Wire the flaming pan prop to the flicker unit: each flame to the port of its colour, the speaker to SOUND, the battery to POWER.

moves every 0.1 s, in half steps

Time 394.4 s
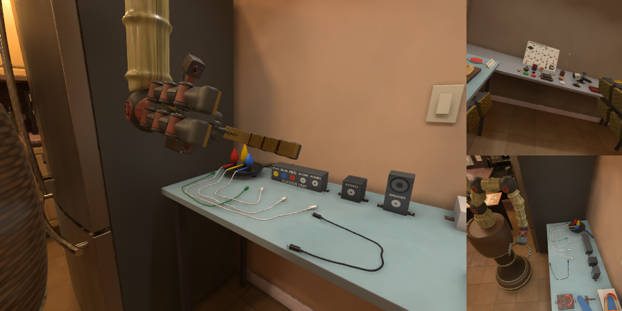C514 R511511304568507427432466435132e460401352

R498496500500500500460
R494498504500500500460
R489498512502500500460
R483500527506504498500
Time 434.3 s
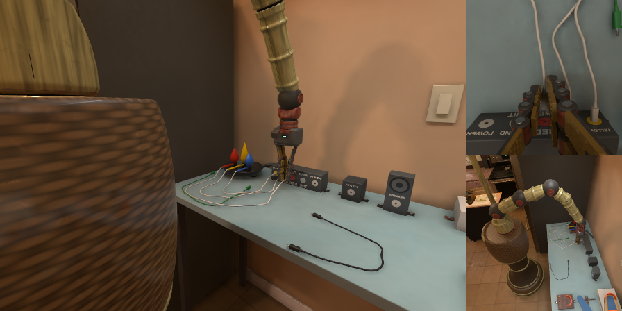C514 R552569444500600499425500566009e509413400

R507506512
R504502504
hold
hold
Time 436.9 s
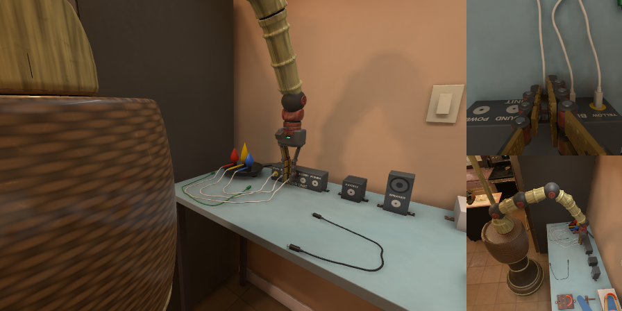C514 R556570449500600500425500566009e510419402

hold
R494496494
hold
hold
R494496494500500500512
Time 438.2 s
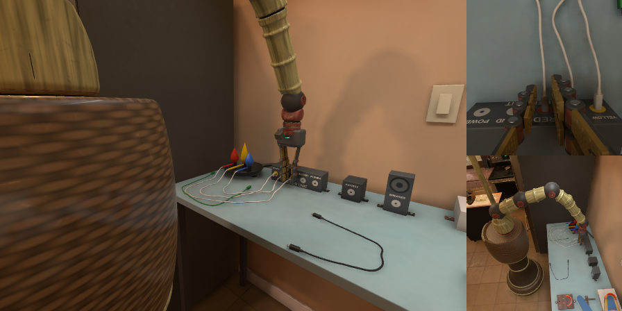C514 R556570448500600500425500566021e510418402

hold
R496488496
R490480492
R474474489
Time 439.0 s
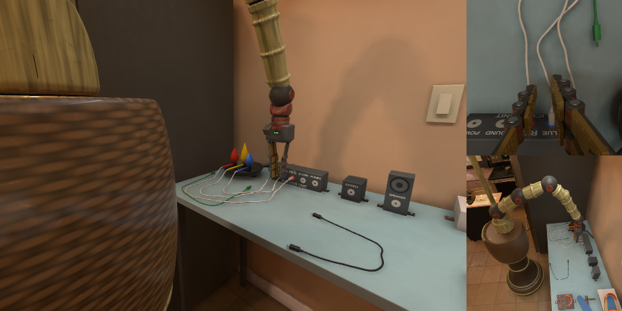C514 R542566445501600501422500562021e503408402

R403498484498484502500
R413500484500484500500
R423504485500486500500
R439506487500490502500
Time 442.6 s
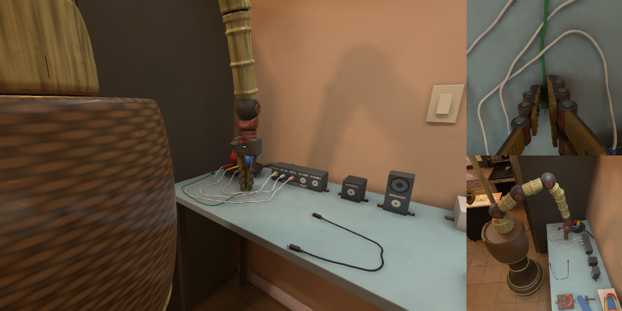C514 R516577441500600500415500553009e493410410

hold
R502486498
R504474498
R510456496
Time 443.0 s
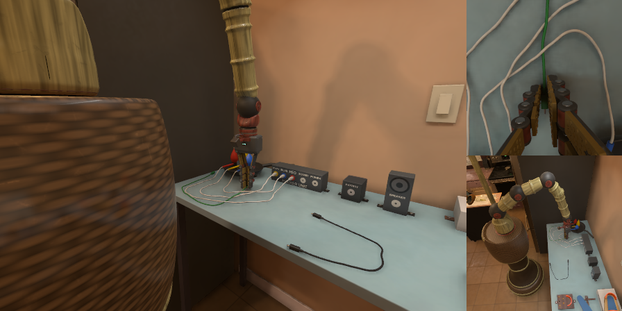C514 R516574441500600500415500553009e493408409

R520444493500502500500
R546440490500506500500
R573450487500508500500
R593470484500510502500
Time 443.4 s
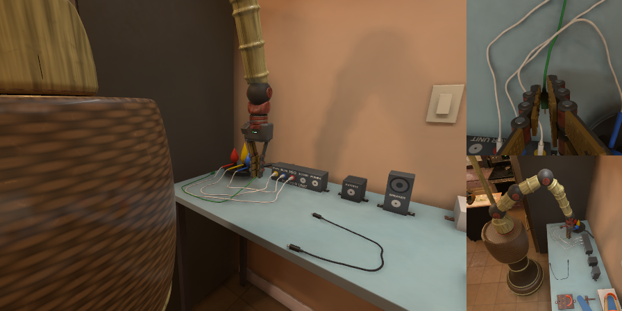C514 R527563439500600500417500556009e496401403

R605488483500512500500
R607496481500512500500
R605498483500512498500
R595504488500510498500
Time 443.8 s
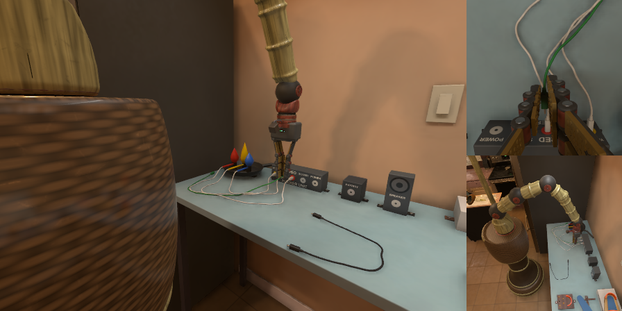C514 R550563436499600500423499564009e507405396

R578514495500508498500
R556524506
R535526514500502498500
R517522513
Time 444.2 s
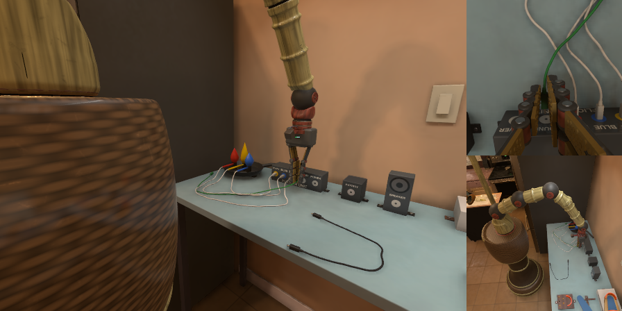C514 R561569437499600500425499566009e514414395

R508514510
R502506504
hold
hold
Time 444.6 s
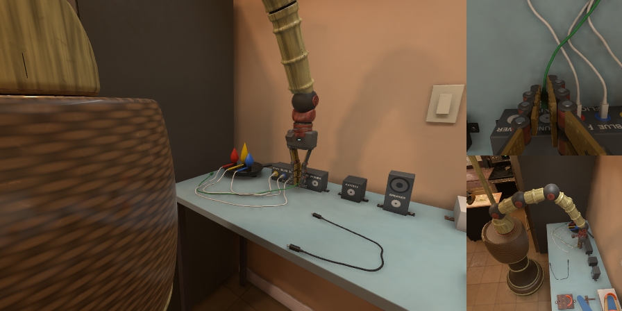C514 R562570438500600500425500566009e515417396

hold
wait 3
R496496500
R494496502
hold
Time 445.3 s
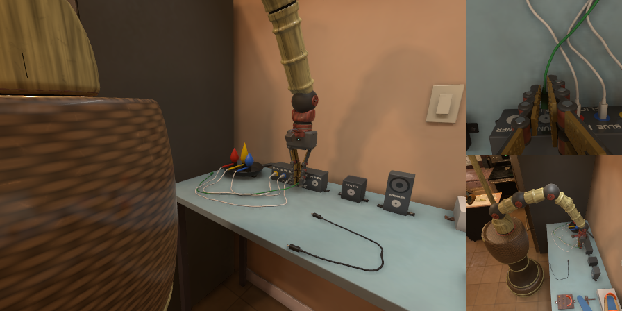C514 R562570438500600500425500566009e514417396

hold
R498496498
hold
R500496500
R502498504500502500500
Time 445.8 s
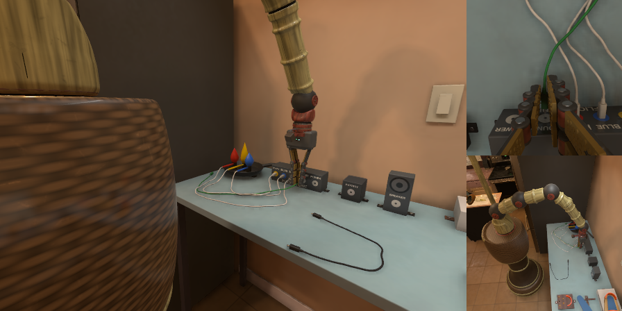C514 R562570439500600500425500566009e514417396

R504498504
R504496504
R504496504500500498500
R504496506
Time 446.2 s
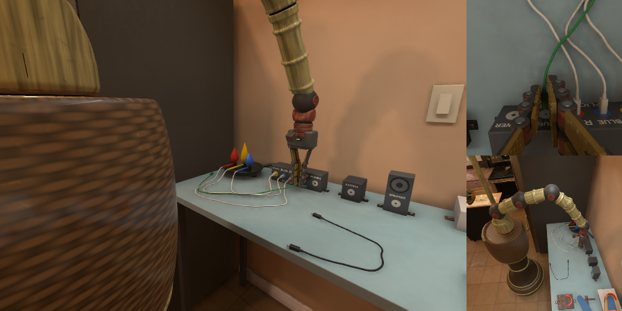C514 R563571440500600500425500566009e514418396

R504496508
R509494512502500498500
R513492515
R515490517504500496500
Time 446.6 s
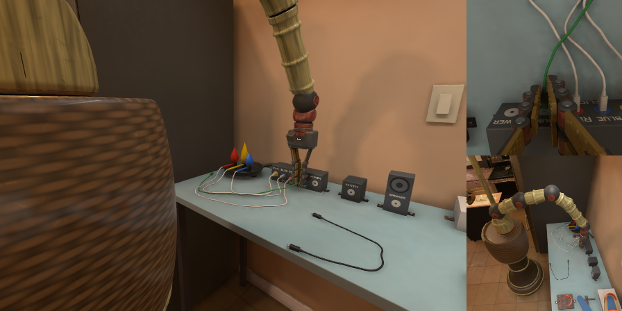C514 R564571441499600499425500566009e515419397

R519490521506500494500
R521488525508500492500
R523488525
R519488521
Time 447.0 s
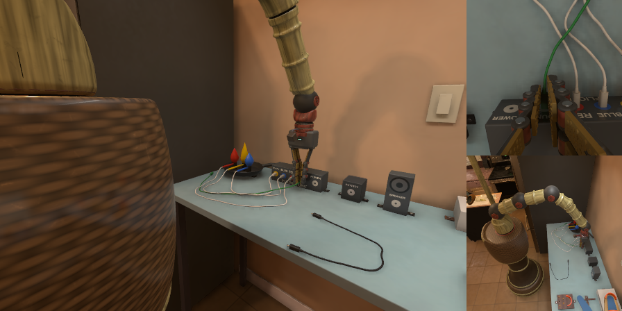C514 R564571442500600500425500566009e515421397

R511488513504500496500
R506490504
R500492498502500498500
R494494494500500500500
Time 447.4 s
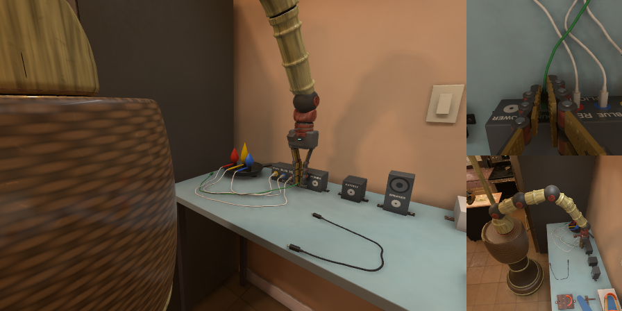C514 R564571442500600500425500566009e515420397

R494494492
hold
hold
R494494494498500500512
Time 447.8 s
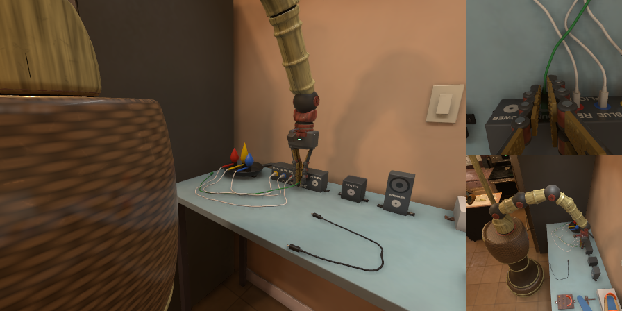C514 R564571442500600501425500566009e515419397

hold
hold
hold
hold
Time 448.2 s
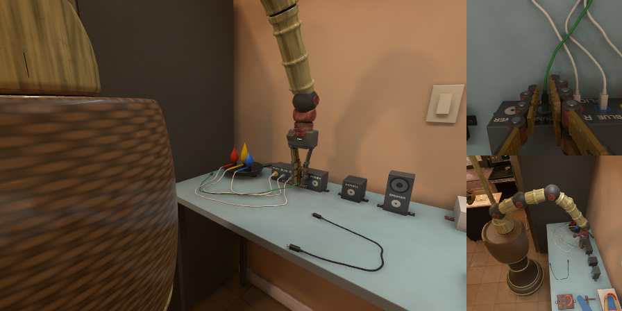C514 R564570441500600500425500566019e514419397

hold
R498500500
hold
hold
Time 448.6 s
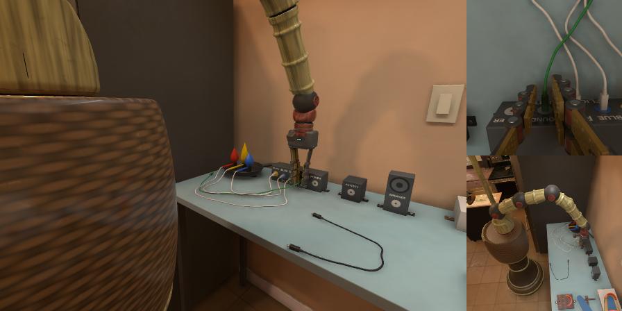C514 R564571441500600500425500566021e514419397

hold
R496486496
R492476494
R482462493
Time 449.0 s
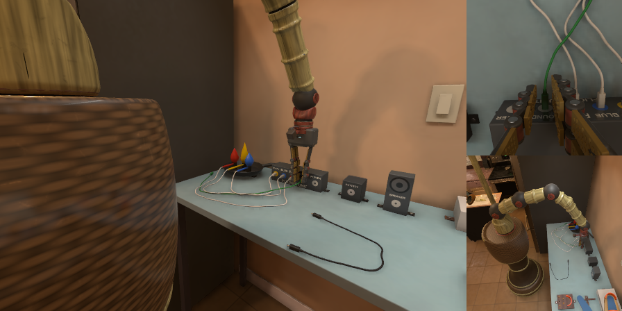C514 R563568440500600500425500566021e514417396

R466458490
R440466495500496500500
R414482500500492500500
R398492503500488500500
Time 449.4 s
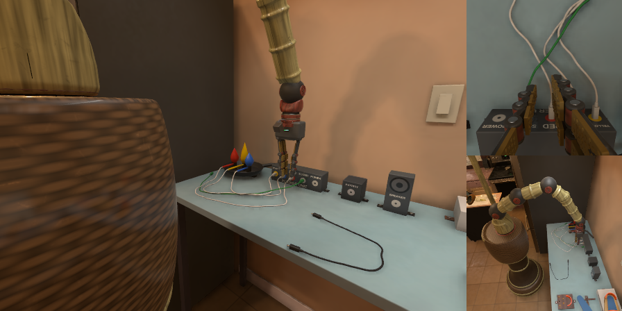C514 R549563440501600500423500563021e508407397

R394494505500486500500
R394494507500484502500
R395494513500482502500
R397496521500482502500
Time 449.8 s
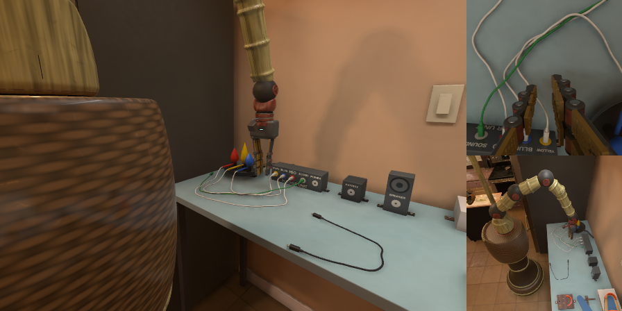C514 R527562443501600500415500553021e497401402

R397498527500482502500
R399498532500482502500
R402498536500484500500
R404500540500484500500
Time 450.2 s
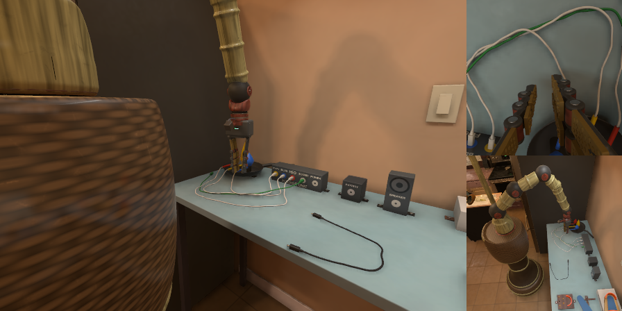C514 R506562451501600500409501542021e484399409

R406498544500482502500
R406498546500482502500
R408500546502482502500
R414504550502484502500
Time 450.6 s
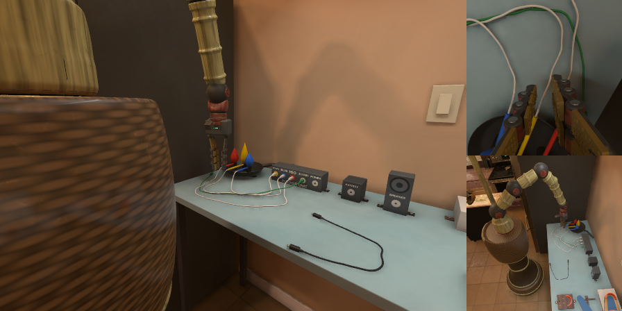C514 R487563462501600500405501530021e471400416

R423506557500486502500
R445510564500488502500
R467514565502490502500
R487516557
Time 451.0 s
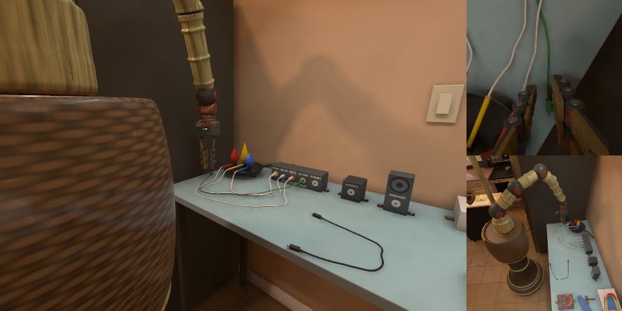C514 R476566475500600499403500522021e462406422

R498512546502498500500
R503506530
R501502518
R502500508
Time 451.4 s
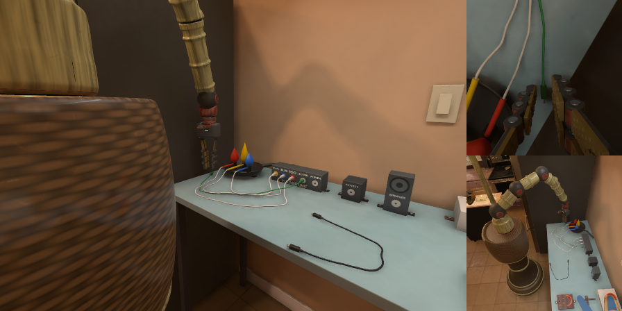C514 R477568482500600500402500522021e461411425

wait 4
R500496498
hold
R502496496
hold
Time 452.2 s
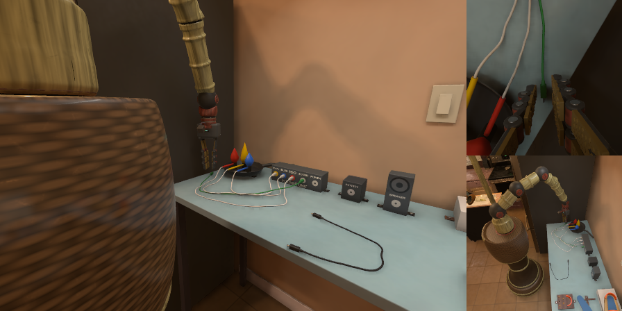C514 R477569482500600500402500522021e461412425

hold
R502496498
hold
hold
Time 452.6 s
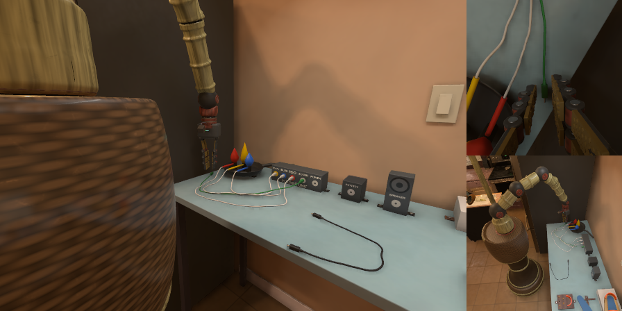C514 R477569482500600500402500522021e461412425

R500506498
R500516498500502500500
R500526496
R502530498500502500500
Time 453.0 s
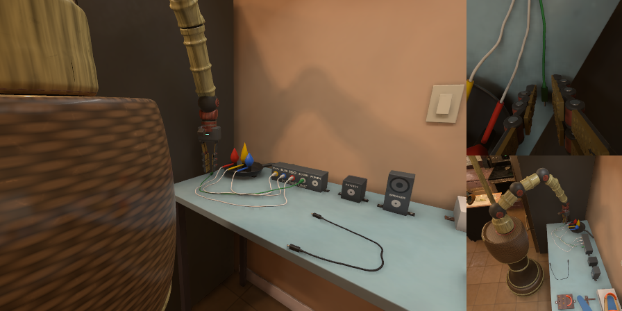C514 R477573482500600500403500523021e462415426

R502528496
R500516498
R500504498
hold
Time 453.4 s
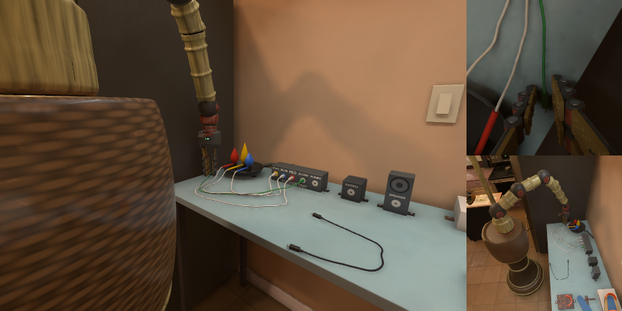C514 R477577482500600500403500523021e462419427

hold
R500496498502502500479
hold
R500496498500500500500
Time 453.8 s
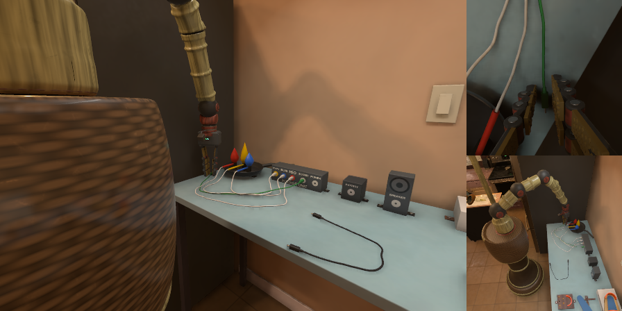C514 R477577482500600500403500524021e462419427

hold
hold
hold
hold
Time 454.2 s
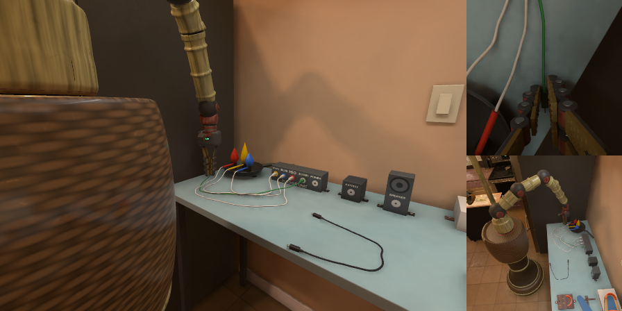C514 R477577482500600500403500524010e462419427

hold
hold
hold
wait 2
R500486494
